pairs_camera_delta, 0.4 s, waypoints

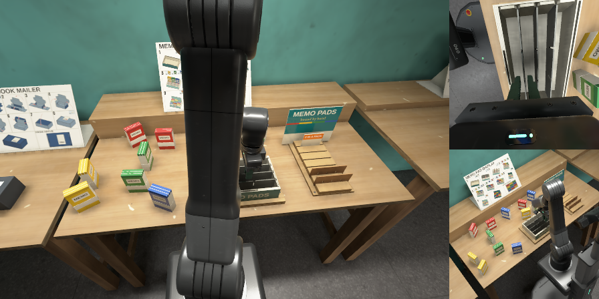R 83 83 744, 0 72 70, -11 -69 71, 14. Base. Head -6 44. Camera 698, 0 -72 -70

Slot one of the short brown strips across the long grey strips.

position x=+93 y=-20 z=+12 rotation rx=+0.0 ry=+0.3 rz=-0.3 grip=+16 | base forward=+0 left=+0 turn_left=+0.0 | head pan=+0.1 tilt=+0.0
